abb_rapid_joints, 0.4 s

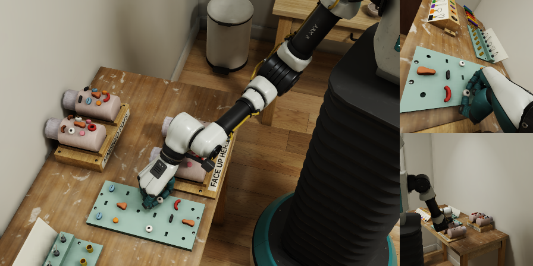R joints 9 19 83 14 -52 7, 503 -376 10, 5 -1 -100, 99 -13 5, 6, tips 18 31 106, 18 61 107, 6 43 73, -9 40 65, -21 39 58. Torso joints 446. Base. Camera 948 94 1107, -50 -38 -78, -61 79 1
MoveAbsJ [8.6,18.9,83.2,13.9,-52.2,6.8], vmax, fine, tool0;
g_MoveTo 6.3;
Set_thumb [17.6,30.9,105.8];
Set_index [18.1,61.0,107.1];
Set_middle [6.1,43.4,72.6];
Set_ring [-9.5,40.5,64.7];
Set_little [-21.3,39.4,58.5];
Set_torso [445.5];
Set_base [0.0,0.0,0.0];

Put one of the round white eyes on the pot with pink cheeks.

MoveAbsJ [8.5,19.1,83.9,13.9,-52.8,7.0], vmax, fine, tool0;
g_MoveTo 0.0;
Set_thumb [17.6,33.9,104.7];
Set_index [18.3,56.6,106.2];
Set_middle [6.1,43.4,68.4];
Set_ring [-10.5,40.4,60.5];
Set_little [-21.1,40.4,54.6];
